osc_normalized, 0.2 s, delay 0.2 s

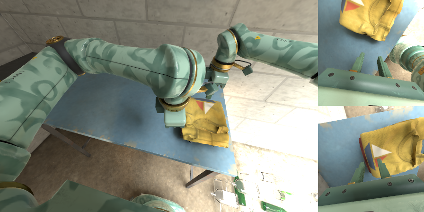R 583 -104 965, 1 1 -100, -100 -7 -1, 37. L 388 23 999, 28 -4 -96, -94 -22 -26, 38. Base. Camera 171 19 1300, 64 16 -76, 24 -97 0

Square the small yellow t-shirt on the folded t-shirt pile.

[0.018, 0.012, -0.036, -0.002, 0.010, 0.001, 0.33, 0.000, 0.000, 0.000, 0.000, 0.000, 0.000, 0.30, 0.000, 0.000, 0.000]
